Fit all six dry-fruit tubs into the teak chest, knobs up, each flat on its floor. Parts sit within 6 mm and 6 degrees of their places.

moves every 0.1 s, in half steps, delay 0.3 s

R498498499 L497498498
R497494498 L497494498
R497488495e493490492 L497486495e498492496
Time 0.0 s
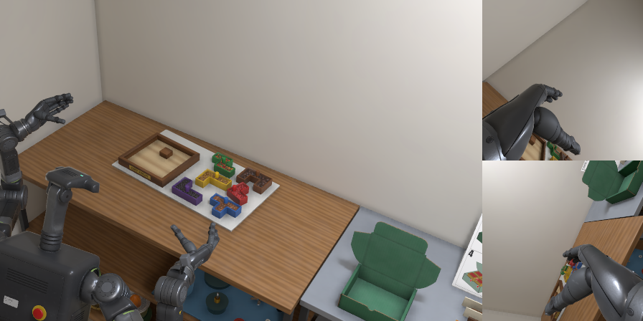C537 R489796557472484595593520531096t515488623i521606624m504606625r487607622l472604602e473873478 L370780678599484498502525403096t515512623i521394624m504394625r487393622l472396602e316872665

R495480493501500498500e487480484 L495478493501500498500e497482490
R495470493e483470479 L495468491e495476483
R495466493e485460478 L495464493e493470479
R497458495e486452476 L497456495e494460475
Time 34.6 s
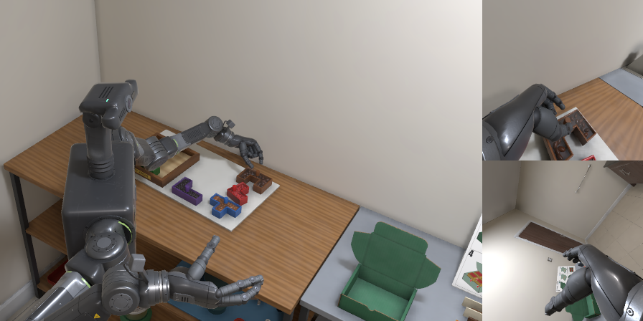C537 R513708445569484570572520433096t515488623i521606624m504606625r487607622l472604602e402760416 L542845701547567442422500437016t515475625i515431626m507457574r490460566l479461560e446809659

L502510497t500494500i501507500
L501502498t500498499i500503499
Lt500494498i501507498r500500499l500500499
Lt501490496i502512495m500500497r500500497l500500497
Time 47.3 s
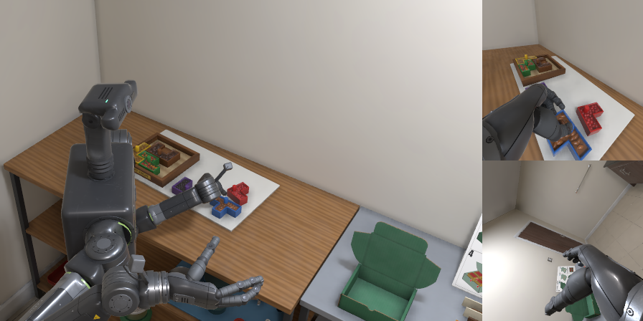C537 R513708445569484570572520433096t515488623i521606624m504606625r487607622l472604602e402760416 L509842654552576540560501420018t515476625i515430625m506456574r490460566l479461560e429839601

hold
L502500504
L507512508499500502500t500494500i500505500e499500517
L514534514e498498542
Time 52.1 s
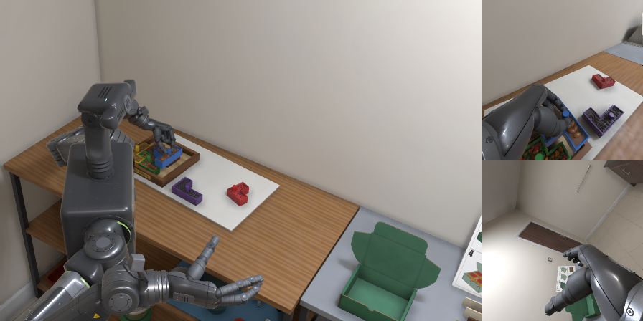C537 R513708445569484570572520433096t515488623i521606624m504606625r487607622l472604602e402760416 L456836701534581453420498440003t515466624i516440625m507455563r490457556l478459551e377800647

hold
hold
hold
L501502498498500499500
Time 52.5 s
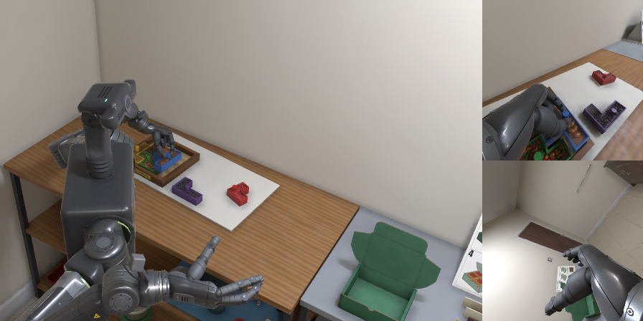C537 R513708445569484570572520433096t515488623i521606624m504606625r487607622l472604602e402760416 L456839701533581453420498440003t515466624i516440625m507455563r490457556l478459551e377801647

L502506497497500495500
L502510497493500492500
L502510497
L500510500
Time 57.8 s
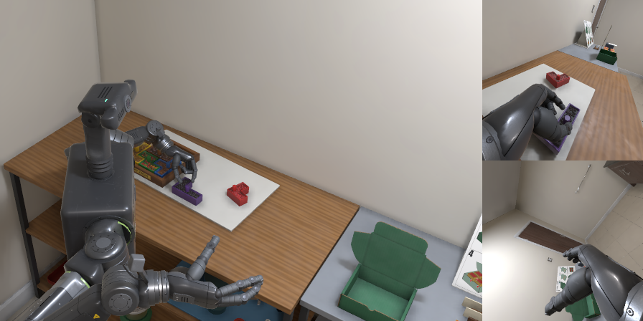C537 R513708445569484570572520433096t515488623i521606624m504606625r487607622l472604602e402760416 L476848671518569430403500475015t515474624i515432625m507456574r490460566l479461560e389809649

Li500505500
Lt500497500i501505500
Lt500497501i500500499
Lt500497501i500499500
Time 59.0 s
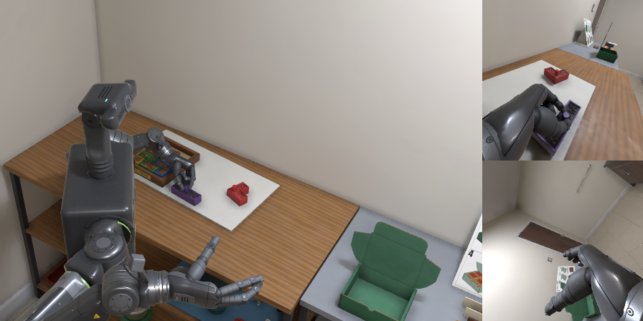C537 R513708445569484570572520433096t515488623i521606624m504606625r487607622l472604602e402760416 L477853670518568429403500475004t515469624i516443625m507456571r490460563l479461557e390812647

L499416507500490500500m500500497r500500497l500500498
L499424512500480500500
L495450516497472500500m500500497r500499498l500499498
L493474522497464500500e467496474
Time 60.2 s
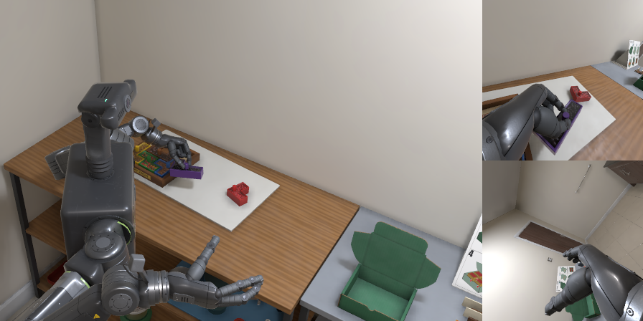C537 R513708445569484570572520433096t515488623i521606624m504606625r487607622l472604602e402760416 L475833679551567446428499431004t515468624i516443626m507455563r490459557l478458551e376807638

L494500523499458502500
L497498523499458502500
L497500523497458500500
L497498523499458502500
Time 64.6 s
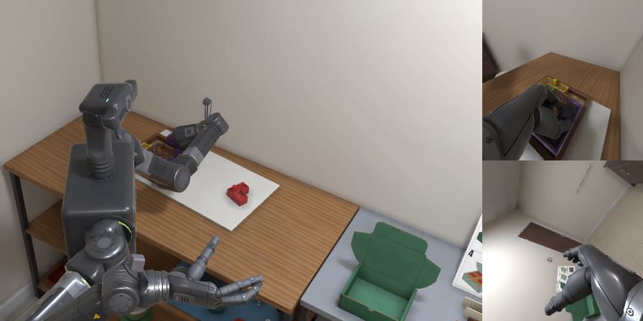C537 R513708445569484570572520433096t515488623i521606624m504606625r487607622l472604602e402760416 L466839730481577561596502528004t515468624i516443626m507455563r490457556l478458551e466817639

L500510497
L501508498
L503510500
L503510500
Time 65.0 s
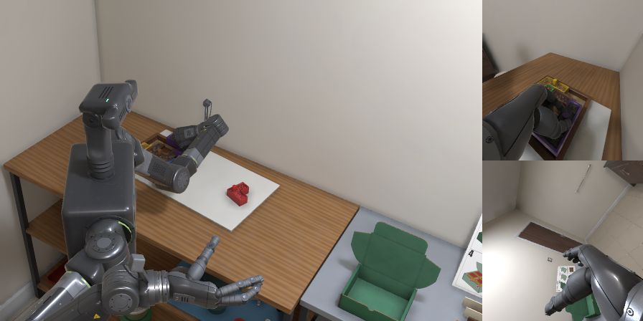C537 R513708445569484570572520433096t515488623i521606624m504606625r487607622l472604602e402760416 L466840730480576562596503527004t515468624i516443626m507455563r490457556l478458551e466817638

L500510500
L497508500
L496510499
L498510499
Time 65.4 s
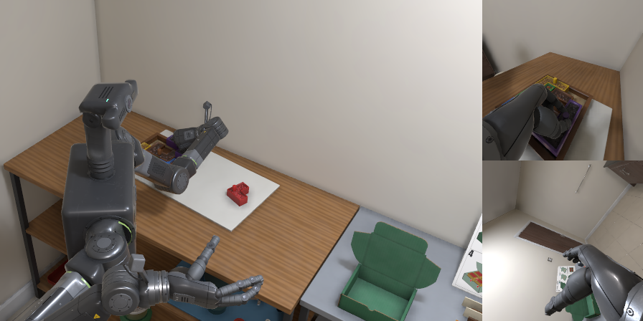C537 R513708445569484570572520433096t515488623i521606624m504606625r487607622l472604602e402760416 L466843730480576562596503527004t515468624i516443626m507455563r490457556l478458551e465818638

L501510498
L503508500
L503508500
L504508498501500498500
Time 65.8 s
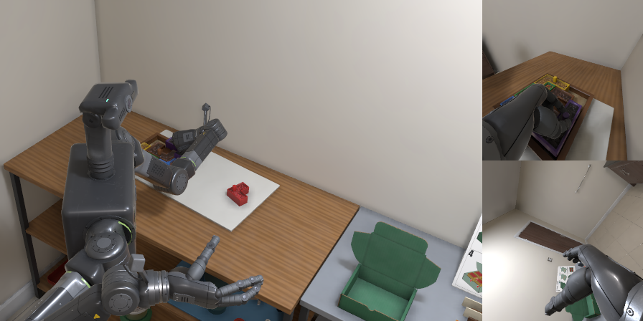C537 R513708445569484570572520433096t515488623i521606624m504606625r487607622l472604602e402760416 L465845729480576562596503527004t515469624i516443626m507455563r490457556l478458551e465819637

L504510498
L504510498
L503510500501500498500
L504508498
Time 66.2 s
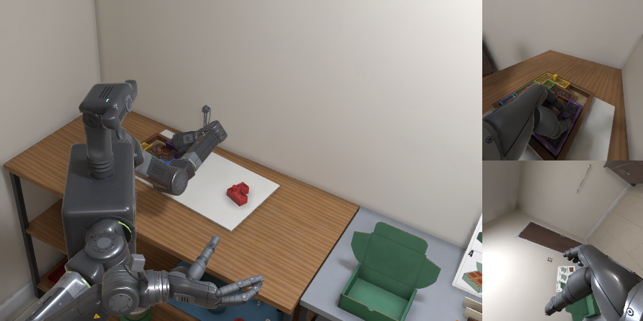C537 R513708445569484570572520433096t515488623i521606624m504606625r487607622l472604602e402760416 L465847729480576563596503527004t515469624i516443626m507455563r490457556l478458551e465819637

L504508498
L503508500
L503506500
hold
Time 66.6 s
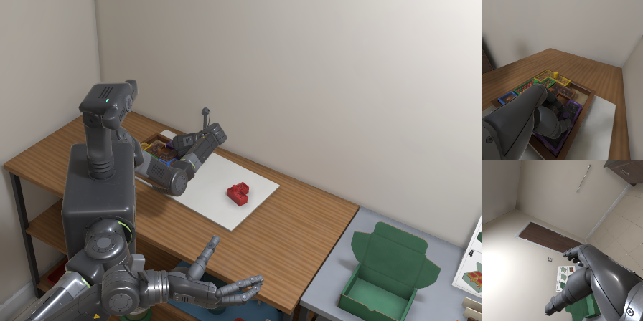C537 R513708445569484570572520433096t515488623i521606624m504606625r487607622l472604602e402760416 L466849729481575563596502527004t515469624i516443626m507455563r490457556l478458551e464819636

L503500500
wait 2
Lt501494499i501507498
L503498500t500499500i500501500
Lt500501500i500499500
Lt500501500i500499500
L502498501t500502500i500498500
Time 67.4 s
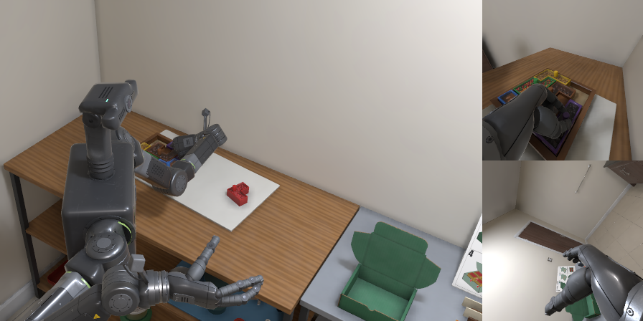C537 R513708445569484570572520433096t515488623i521606624m504606625r487607622l472604602e402760416 L466850729481575563596502527005t515469625i516443626m507455563r490457556l478458551e464819636

L502494501t500503500i500498500
L502480501t500507500i499490499m500500502r500501502l500501502
L503464500t500507499i499489499m500501507r500502506l501503503
L509446492500504500500t500504500m500501505r500501504l500502505
L519440479500506500500t500501500i500497500m500503505r500502504l500501503
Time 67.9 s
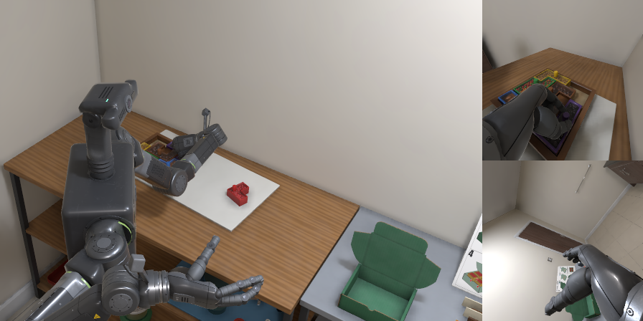C537 R513708445569484570572520433096t515488623i521606624m504606625r487607622l472604602e402760416 L466849729481575563596501527009t515472625i516440626m507455563r490457556l478458551e465819636

L538456458503510500500t500499500m499501504r500501505l500500502
L555478439503516500500m499500505l501500502
L567496425504520501500m500500502r500499503
L572498419506520499500m500500502r500500502l500500502
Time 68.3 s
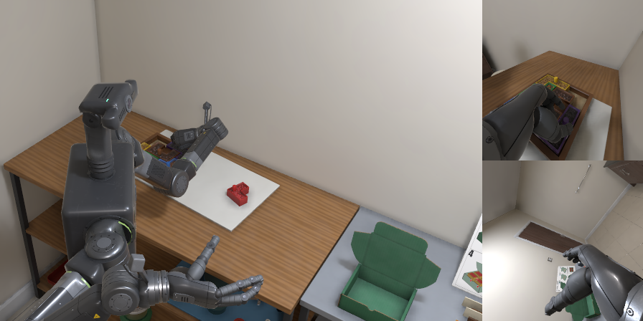C537 R513708445569484570572520433096t515488623i521606624m504606625r487607622l472604602e402760416 L467840727483575563597501525019t515477625i515430625m507457569r490459561l478461556e466819635

L573500417506520499500m500499502r500500501l500500502
L573500420504522498500
L573502420504522498500
L573502420506522499500
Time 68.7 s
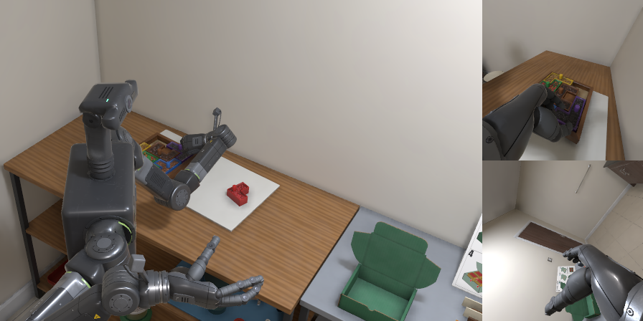C537 R513708445570484570572520433096t515488623i521606624m504606625r487607622l472604602e402760416 L479837714491574567599500513018t515476624i515430625m506458573r490460565l479461558e468824622

L573502420506522499500e496510446
L575500421504522501500e486512469
L572502422504520501500e481512485
L572506422504520501500e482510494
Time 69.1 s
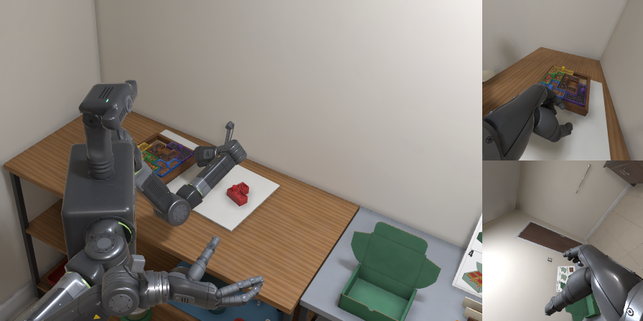C537 R513708445570484570572520433096t515488623i521606624m504606625r487607622l472604602e402760416 L496837695504571570600499496018t515476624i515430625m506456574r490460566l479461559e468828606

L569520425503520500500e485508493
L564534431503520500500e488506493
L550538450503516500500e491504493
L533532468503510500500e493504499
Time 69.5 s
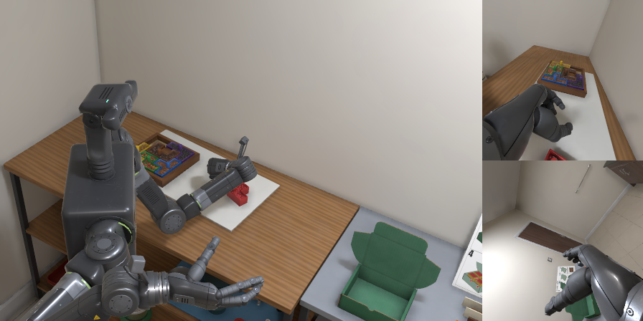C537 R513708444570484570572520433096t515488623i521606624m504606625r487607622l472604602e402760416 L509837681512569572599499484018t515476624i515430625m506456574r490460566l479461559e465829604

L516518487e496502505
L505508497
hold
hold
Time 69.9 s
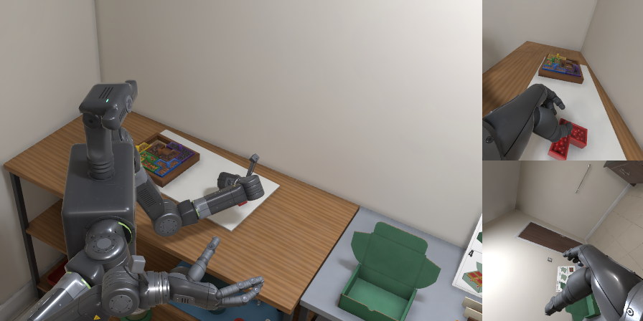C537 R513708444569484570572520433096t515488623i521606624m504606625r487607622l472604602e402760416 L519844669520567572596500473018t515476624i515430625m506456574r490460566l479461559e464830603

hold
hold
hold
L502500504
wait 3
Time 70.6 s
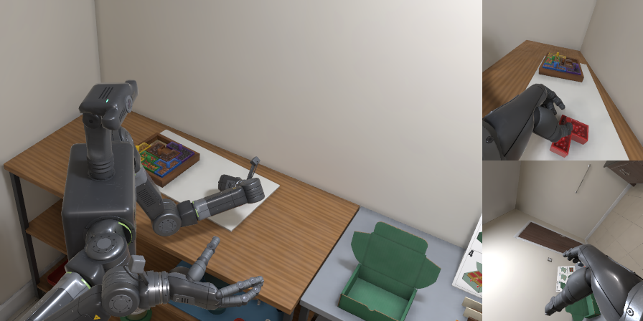C537 R513708445569484570572520433096t515488623i521606624m504606625r487607622l472604602e402760416 L520845669521567572596500473018t515476624i515430625m506456574r490460566l479461559e463830603

L504524514t500497500i500503500
L509544525t500495500i500505500
L507548523i500505500
L506532512t500496500i500505500
L502516504t500496500i500505500
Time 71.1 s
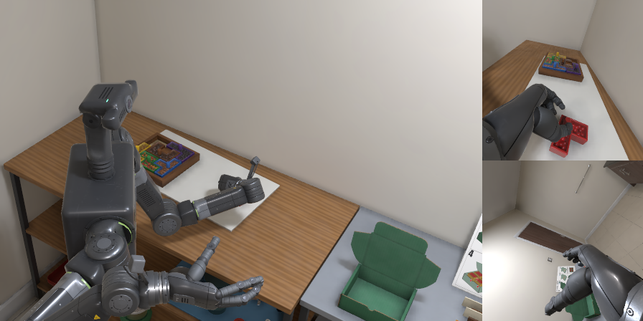C537 R513708444569484570572520433096t515488623i521606624m504606625r487607622l472604602e402760416 L520846669521567572596500473017t515476624i515430625m506456574r490460566l479461559e464830603

L502506501t500496500i500505500
Lt499496500i500506500
Lt500496500i501506500
Lt499500500i500502500
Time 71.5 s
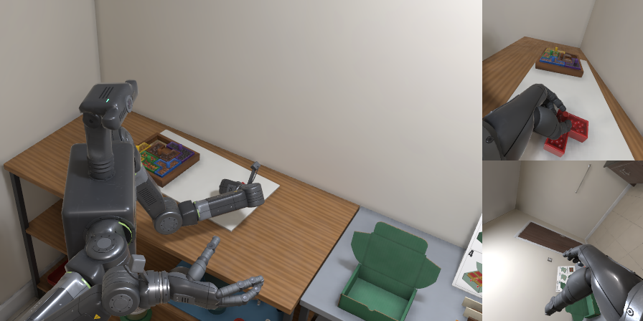C537 R513708445569484570572520433096t515488623i521606624m504606625r487607622l472604602e402760416 L521853672520567572596500473009t515470624i515436626m506456574r490460566l479461559e464830604

Lt501496499i501505498m500500499
Lt501491497i501509496m500500497r500500497l500499498
Lt501488496i502511496l501500497
Lm500500497r500500497l501499497
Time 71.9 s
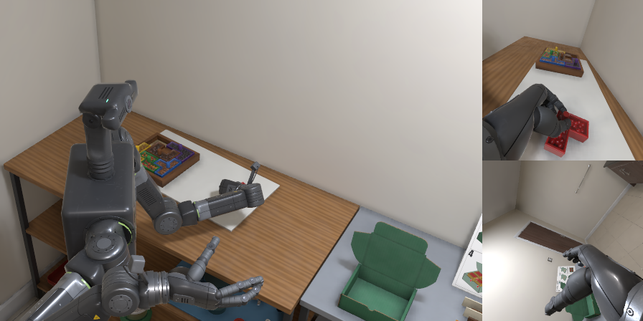C537 R513708445569484570572520433096t515488623i521606624m504606625r487607622l472604602e402760416 L521853672521567572596500473004t515468625i516441626m506456574r490460566l479461559e464830604

L502490501i502511497m500500497r500500497l501499498
L502474501m500500497r500500497l500500498
L500450503m500500497r500500497l500500498
L497426508500502500500
L484418520500508500500t503489497m500500497r500499497l500499498
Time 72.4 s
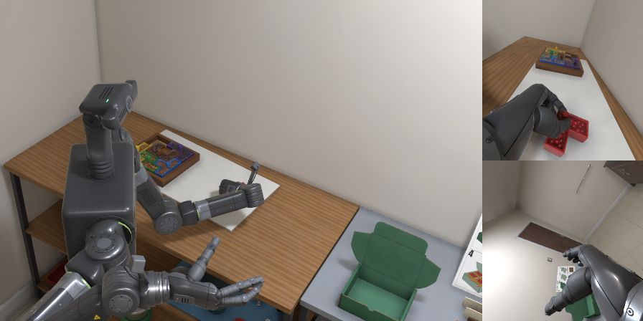C537 R513708445569484570572520433096t515488623i521606624m504606625r487607622l472604602e402760416 L521852672520567572596500473003t515467624i516441626m506456570r490460562l479460556e464830604

L465426538499516502500
L441450558497524500500e435524540
L425474573498532499500m500500497r499499498l500499498e404530547
L416492581498536499500e384528547
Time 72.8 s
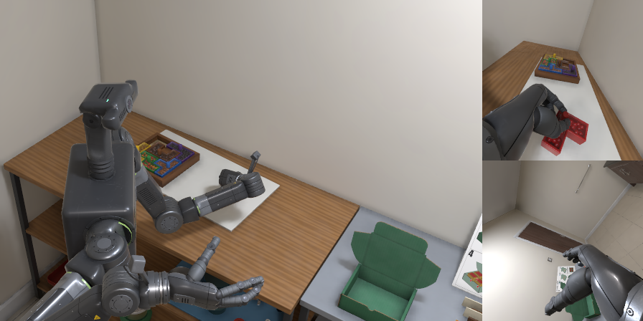C537 R513708444569484570572520433096t515488623i521606624m504606625r487607622l472604602e402760416 L519838674523567571595500469003t514467624i516441626m506456567r491460558l479459553e462831607

L413498584498538499500e377520543
L414498583500538497500m500499498r500498499e375510542
L414500583500538497500e373502542
L416500581498538499500e375490539
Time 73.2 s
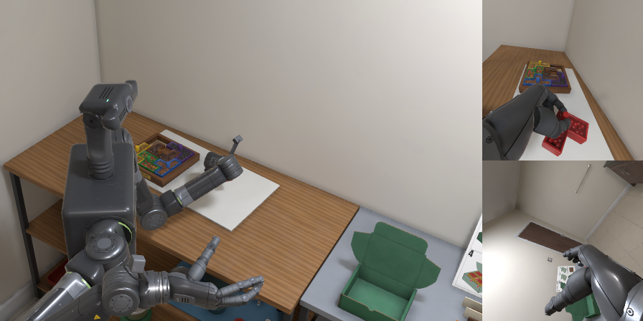C537 R513708445569484570572520433096t515488623i521606624m504606625r487607622l472604602e402760416 L504833688538568562586499449003t515467624i516441626m506456564r490459556l478458551e442836616

L415500586498538499500e375478539
L415498586500538497500e376466538
L415500586500538497500e378458539
L414500583498538499500e382446537
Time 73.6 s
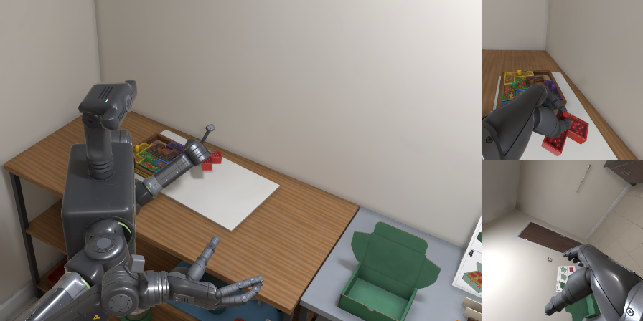C537 R513708445569484570572520433096t515488623i521606624m504606625r487607622l472604602e402760416 L490833702553568551572497430004t515467624i516441626m506455562r490457556l478458551e423835623

L414500583498538499500e389434540
L416500584500538497500e395422542
L415502586498536496500t504489497e403408549
L416502584498536496500e416400551
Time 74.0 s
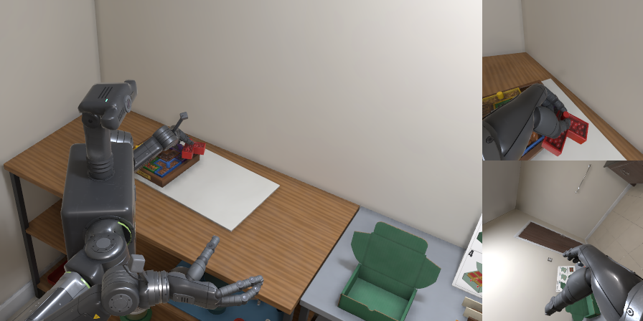C537 R513708445569484570572520433096t515488623i521606624m504606625r487607622l472604602e402760416 L471833720566567532548496412004t515467624i516441626m506455562r490457556l478458551e394824633

L420500579498534499500e447414548
L422502576498530499500e483448540
L429500571500528497500e513474538
L441506558500526497500
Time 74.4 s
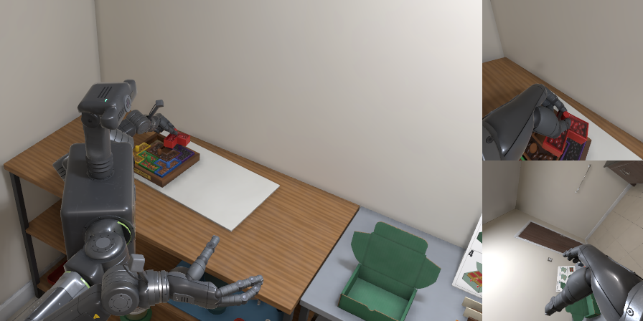C537 R513708445569484570572520433096t515488623i521606624m504606625r487607622l472604602e402760416 L457833733573566516526494404004t516467624i516441626m506455562r490457556l478458551e380810640

L463516537501518498500
L482530516501510498500
L495532503
L500526500
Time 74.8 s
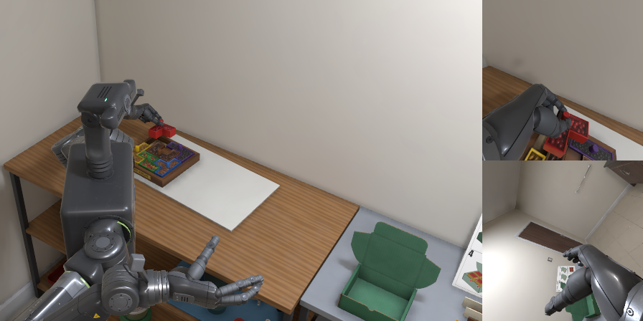C537 R513708445569484570572520433096t515488623i521606624m504606625r487607622l472604602e402760416 L443833747576565500506493400004t516467624i516441626m506455562r490457556l478458551e381802649

hold
hold
hold
hold
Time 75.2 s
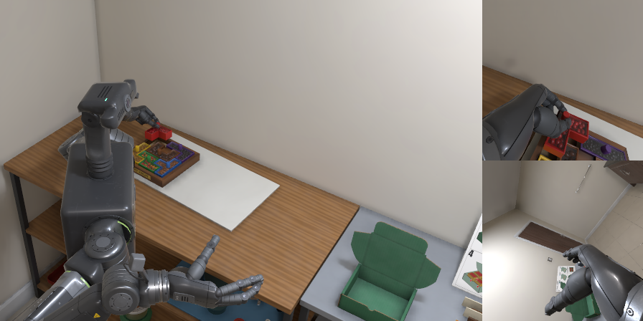C537 R513708445569484570572520433096t515488623i521606624m504606625r487607622l472604602e402760416 L440839750577564497501494400004t516467624i516441626m506455562r490457556l478458551e385804651

hold
L502496497
hold
L502496497
hold
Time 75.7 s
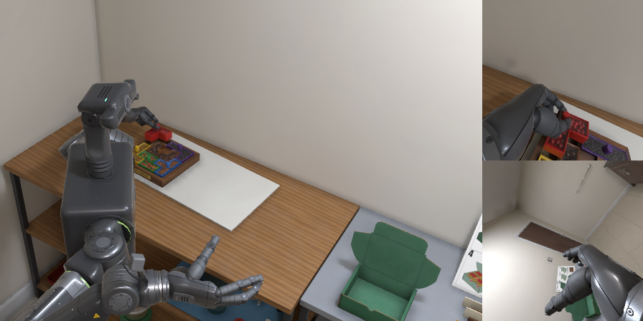C537 R513708445569484570572520433096t515488623i521606624m504606625r487607622l472604602e402760416 L440840750577564497501494400004t516467624i516441626m506455562r490457556l478458551e385804651

hold
L501498498
L501500498504500501500
L501504496509500502500
L501508496510500500500
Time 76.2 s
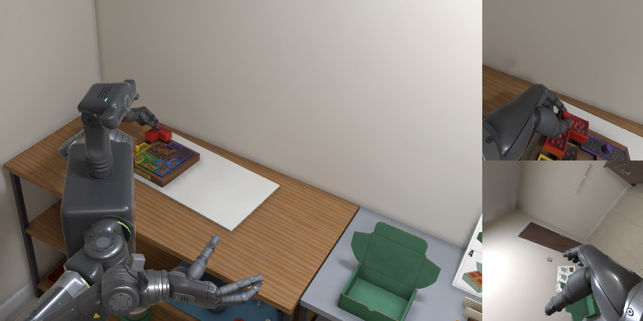C537 R513708445569484570572520433096t515488623i521606624m504606625r487607622l472604602e402760416 L440840749577564497501494400004t516467624i516441626m506455562r490457556l478458551e385804651

L502508497
L501508498
L501508498
L501510496
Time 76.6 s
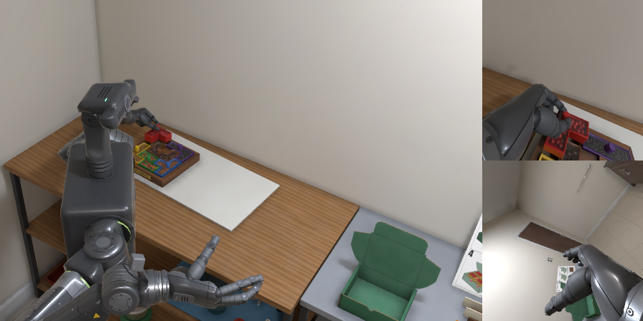C537 R513708445569484570572520433096t515488623i521606624m504606625r487607622l472604602e402760416 L440841749576565500501499400004t516467624i516441626m506455562r490457556l478458551e385806649

L501508493
L502506491
L502506494
L502506494
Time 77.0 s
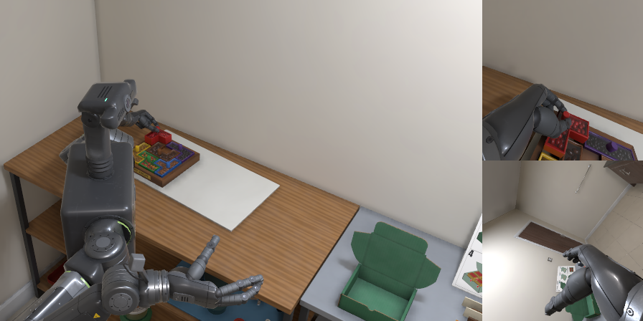C537 R513708445569484570572520433096t515488623i521606624m504606625r487607622l472604602e402760416 L440844749576564500501499400004t516467624i516441626m506455562r490457556l478458551e386807648

L502508497
L501508498
L503510500502500501500
L503508500
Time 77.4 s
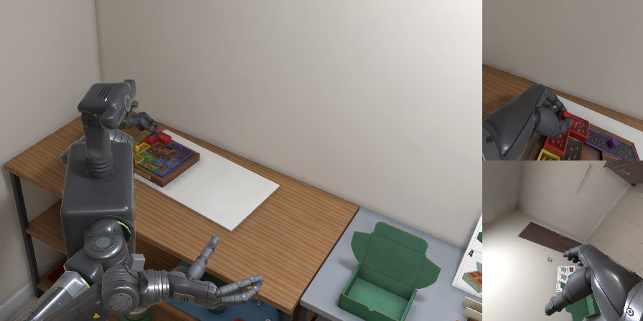C537 R513708445569484570572520433096t515488623i521606624m504606625r487607622l472604602e402760416 L440845747576564500501499400004t516467624i516441626m506455562r490457556l478458551e386809647

L503508500
L501508498502500501500
L501508498t501489497i501511496
L502508501
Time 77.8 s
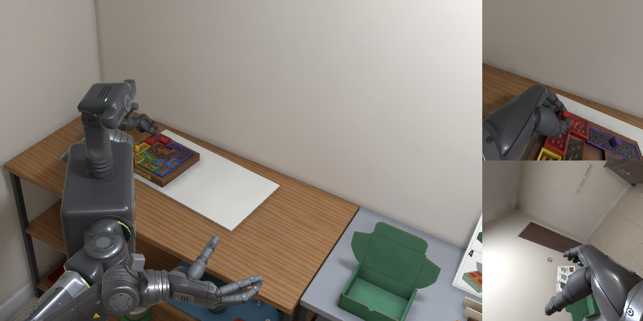C537 R513708445569484570572520433096t515488623i521606624m504606625r487607622l472604602e402760416 L440847748576565501501500400004t516467624i516441626m506455562r490457556l478458551e387809647

L502508501
L503506500
L501504498
hold
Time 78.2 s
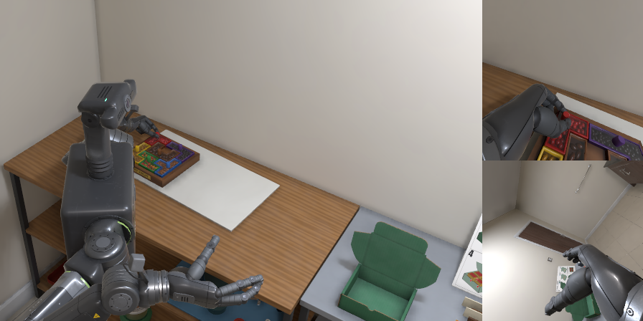C537 R513708445569484570572520433096t515488623i521606624m504606625r487607622l472604602e402760416 L440850748576565501501501400004t516467624i516442625m506455562r490457556l478458551e388810647

hold
Lt501492498i501507498
L503496500t500498500i500502500
Lt500501500i500499500
Lt500501500i500499500
Lt500502499i500498499
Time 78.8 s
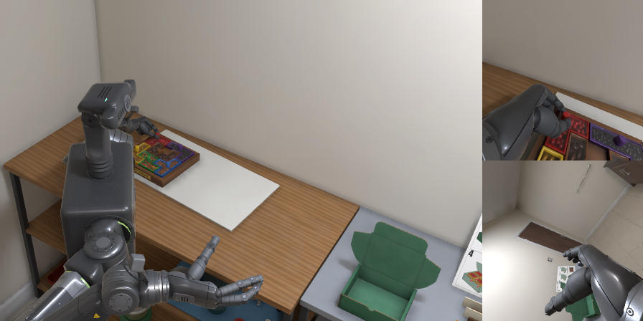C537 R513708445569484570572520433096t515488623i521606624m504606625r487607622l472604602e402760416 L440850748576565501501501400004t516468624i516441626m506455562r490457556l478458551e389811647

L501494498t501502500i500498500
L501484498t500507500i499492500m500500502r500501502l500501501
L501474498t500507500i500491500m500503504r500503503l501503503
L502456497t499505500i499493500m500501505r500502506l501502505
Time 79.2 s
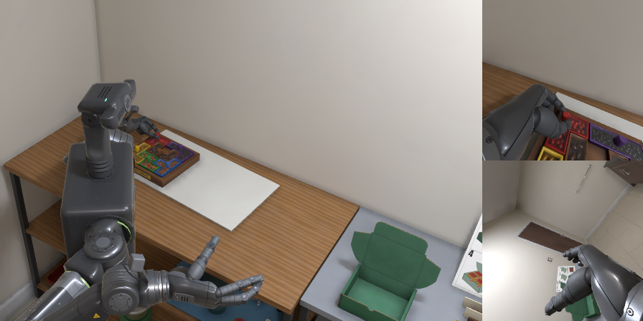C537 R513708445569484570572520433096t515488623i521606624m504606625r487607622l472604602e402760416 L440850748576565501501501400007t516470624i516439625m506455562r490457556l478458551e389810647

L502442491500498500500i500497500m500501508r500501504l500501503
L500430477500494500500l500500502e448472482
L498428460500490500500m500500502r500500502l500500502
L497426439500486500500m500500502
